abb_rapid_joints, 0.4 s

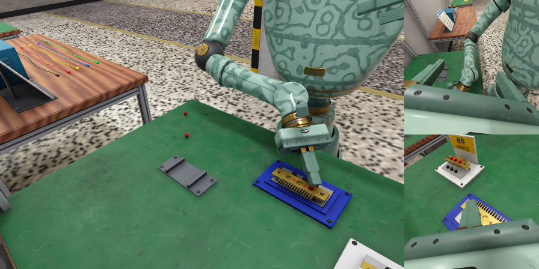R joints 49 15 -82 91 8 -53 -103, 513 78 64, 70 49 -52, 57 -82 0, 0. L joints 55 49 -33 117 -81 89 -91, 374 107 374, -22 -89 -40, -88 35 -30, 110. Torso joints 341. Camera 977 81 489, -70 -42 -58, -47 88 -6
T_ROB_R: MoveAbsJ [49.0,14.9,-81.9,91.0,8.5,-53.2,-103.1], vmax, fine, tool0;
T_ROB_R: g_MoveTo 0.0;
T_ROB_L: MoveAbsJ [55.0,49.4,-33.1,117.1,-81.1,88.7,-91.3], vmax, fine, tool0;
T_ROB_L: g_MoveTo 110.0;
Set_torso [341.4];

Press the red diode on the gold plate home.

T_ROB_R: MoveAbsJ [49.8,15.5,-82.3,92.0,12.3,-55.4,-103.9], vmax, fine, tool0;
T_ROB_L: MoveAbsJ [55.4,49.3,-33.1,117.1,-81.1,88.8,-91.0], vmax, fine, tool0;
Set_torso [340.5];
